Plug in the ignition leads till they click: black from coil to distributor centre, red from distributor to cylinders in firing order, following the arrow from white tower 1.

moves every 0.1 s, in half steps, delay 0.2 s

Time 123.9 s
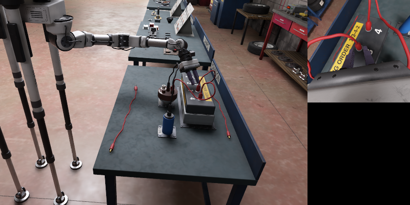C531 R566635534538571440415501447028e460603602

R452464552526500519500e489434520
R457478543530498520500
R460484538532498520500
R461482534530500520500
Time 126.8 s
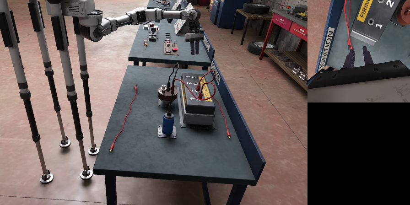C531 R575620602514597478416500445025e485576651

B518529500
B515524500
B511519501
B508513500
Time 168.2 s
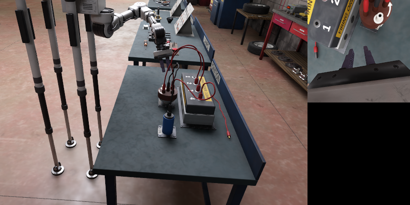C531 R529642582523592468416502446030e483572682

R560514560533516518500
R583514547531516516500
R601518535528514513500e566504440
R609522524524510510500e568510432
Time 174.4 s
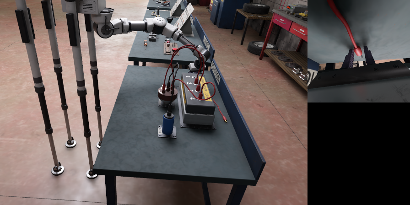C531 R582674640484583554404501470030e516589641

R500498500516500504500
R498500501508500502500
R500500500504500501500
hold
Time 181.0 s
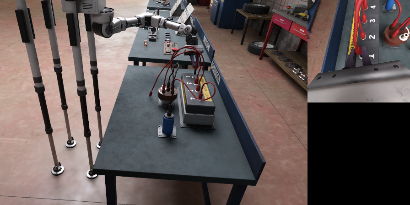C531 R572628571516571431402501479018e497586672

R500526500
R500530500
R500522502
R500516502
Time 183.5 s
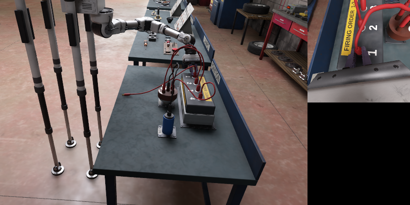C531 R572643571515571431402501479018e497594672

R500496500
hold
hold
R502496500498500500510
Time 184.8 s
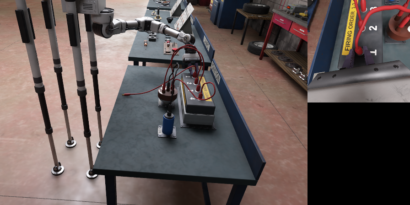C531 R572641572516570431402501479028e496594673

R473438561510488502497e458438537
R464454549517478504500e460410527
R458476529523472508500e466396514
R458494511524470510500
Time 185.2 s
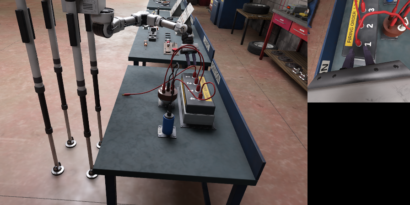C531 R567629584519574435404502473028e489586680

R459506500524470512500
R459510498524470512500e500428475
R459510498523470514500e507460479
R458508496523470516500e517486479
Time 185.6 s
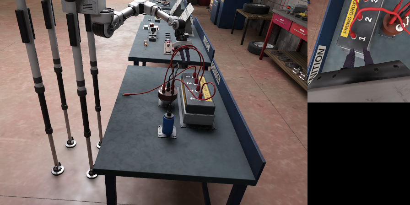C531 R558628586526585454412501453025e484565680

R456510496521468517500e521502482
R451510497521468517500e525514483
R448512496520470519500e528510478
R444514493520470521500e527494472
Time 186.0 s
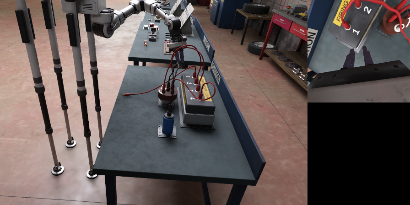C531 R549630585524593474424501435025e487560676

R440518492518470521500e529502472
R435520488517470523500e532508471
R433522488517472525500e530500468
R429524487517472525500e527490463
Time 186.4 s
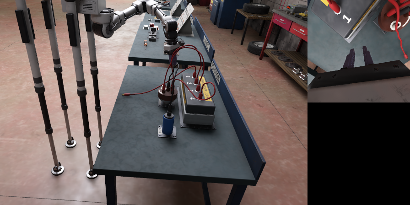C531 R537633584514599491440501420025e492561671

R426524484514472526500e525492465
R422526483512472528500e524500467
R420528481512472528500
R416530480510472527500
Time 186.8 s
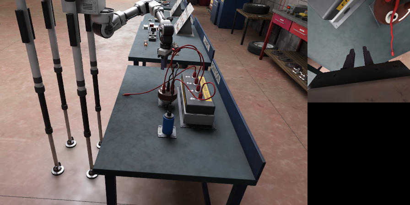C531 R523638581497600503457501410025e498560664

R415532475508472529500
R418534474507474531500e527530474
R419536468507476532500e530536470
R423540463504476534500e529546472
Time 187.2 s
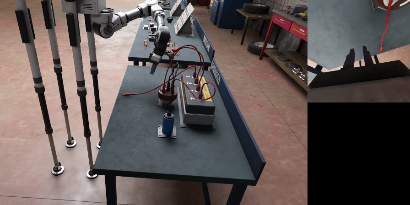C531 R505644576476597507476501403025e503563659

R432542457504480534500e531554464
R444544450502484533500
R461542449501490529500
R478536456501494523500
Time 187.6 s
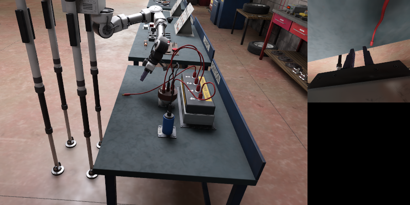C531 R489654567450587504493501400025e511576650

R491524469501498515500
R497512485
hold
hold
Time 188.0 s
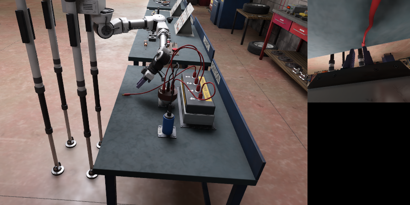C531 R486659560440580503495501400025e515584644

hold
R483508496499504498500
R461520491499510494500
R446530487498514489500e512498466
R442534484498514489500
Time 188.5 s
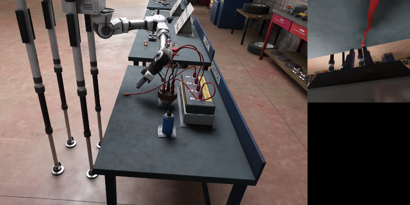C531 R485660560441581503494500400025e515585643

R451538490499510494500
R464540495499504496500
R477536501
R481532504
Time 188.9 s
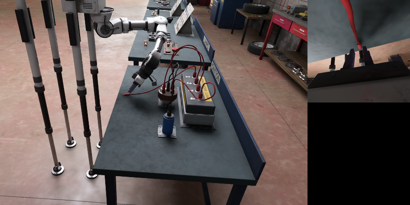C531 R473668557447584509485500401025e518587635

R489520502
hold
hold
R500500500500500500475
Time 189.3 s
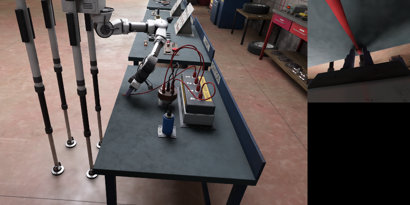C531 R470673557447585508485500401025e518590634

hold
hold
hold
hold
hold
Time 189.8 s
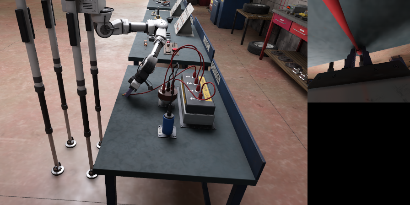C531 R470673557447585508485500401015e518590634

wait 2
R502476500
R506452499500500498500
R524430493498500489500e496440507
R542418488497498479500e492418506
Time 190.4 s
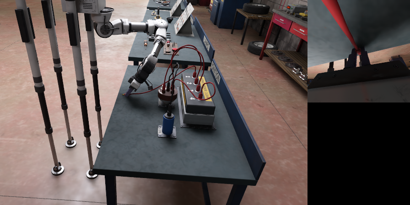C531 R470672557447585508485500401014e518589634

R560416482495496468500e487412501
R564422481496496464500e485412503
R560440482495496462500
R549456485495496462500e486446499
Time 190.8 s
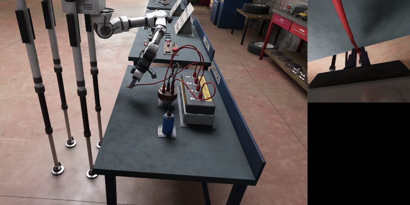C531 R478656555460591506487500401014e516574636

R542468488495494460500e492470500
R535474490497494460500e499488498
R531478491497494460500e500492490
R529482492497494460500e503500486
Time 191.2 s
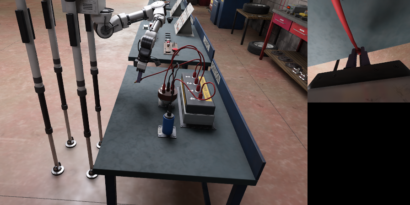C531 R489646552486599502490500401014e513562635

R527484492497494460500e505500481
R523486491497494460500e505490472
R522486493498494458500e508498467
R524486495500494459500e507498461
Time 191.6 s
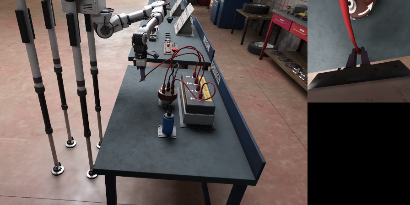C531 R495642550515599500494501400014e514562633

R526486494499494461500e506498456
R528486494501492461500e510508451
R530486495501492461500e508504450
R538486495501490461500
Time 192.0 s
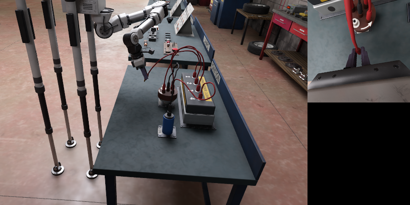C531 R500639549542591500499501400014e515561625

R559488494502488466500
R578494494503486472500
R582502499502488482500e498494500
R573510503e497498514
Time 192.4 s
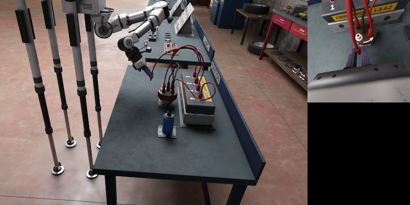C531 R509636547565576505506501400014e516560616

R552516504500498498500e500502518
R534520506
R516514502
hold
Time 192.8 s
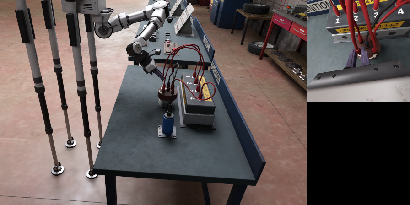C531 R523638548570571510512502401014e516560617

hold
hold
hold
R500508500499500496500
R500516502498500493500
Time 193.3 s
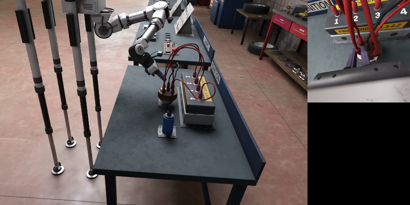C531 R525639548570571510512502401014e516561618

R500518502
R500514500
R500514500
R500512500
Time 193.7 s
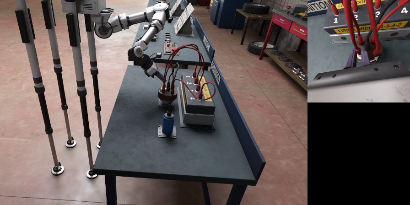C531 R525642548572569509512500401014e517563617

R502510500
hold
R502506500
hold
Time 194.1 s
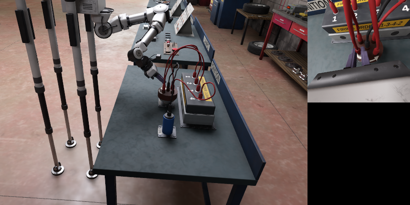C531 R525644548573568509512500401014e517564616

hold
R502516500501500502500
R502524500501500504500e503508497
R502532500501500506500e503512497
R504534501500500508500e503514503
R504542501502500511500
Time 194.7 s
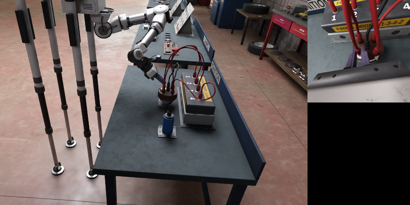C531 R525645548572568509512501401014e518565615

R504542501502500511500
R504542501
R504540501
R502530500501500506500
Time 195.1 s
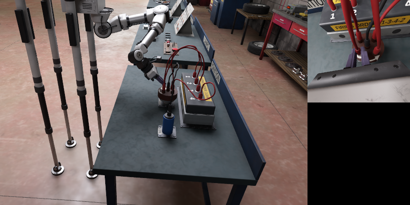C531 R525646548571569510512501401014e518566615

R502518500499500504500
R502508500500500500500
R500498500500500498500
R500496500e499490498
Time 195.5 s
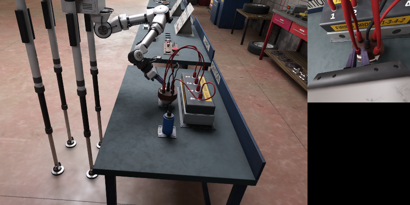C531 R525646548572569509512501401014e518566615

hold
hold
R500496500499500498510
R500496500499500498507
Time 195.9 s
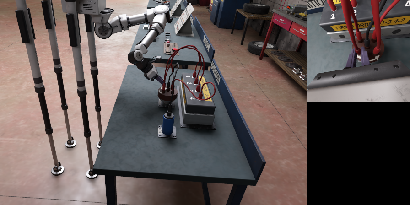C531 R525646548572569510512501401014e518565615

hold
R500496500500500500500
R496498501
R484486498
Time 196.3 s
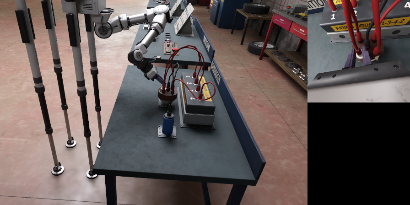C531 R525646548572568509512500401021e518565615

R466470496500500500540
R444448493500500500540e493472480
R430436491500500500540e491466471
R424430490500500500540e490466467
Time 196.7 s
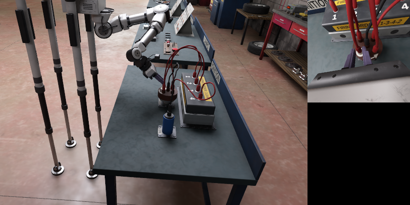C531 R522642548572569509512500401021e517564615

R428434491500500500540e490474467
R444446495502500500528e489478471
R460462496e492484475
R478482497
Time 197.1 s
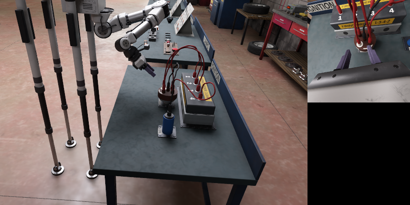C531 R507629546572569509512500401057e515557608

R492494498
hold
hold
hold
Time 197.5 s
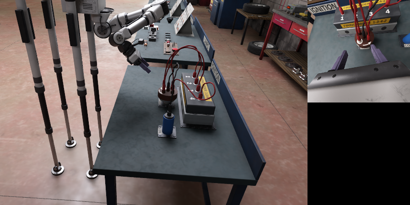C531 R502624545572569509512501401070e514555605

hold
hold
hold
hold
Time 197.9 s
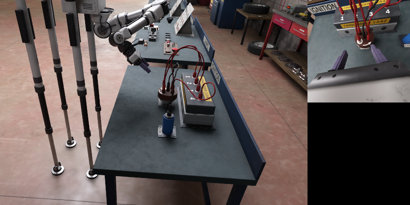C531 R502623545572569509512501401070e514555605

hold
hold
hold
hold
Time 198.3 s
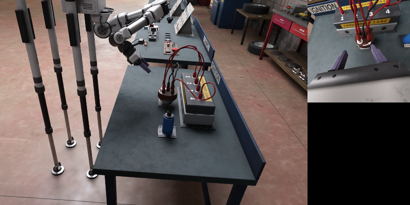C531 R502623545572569509512501401070e514555605

done
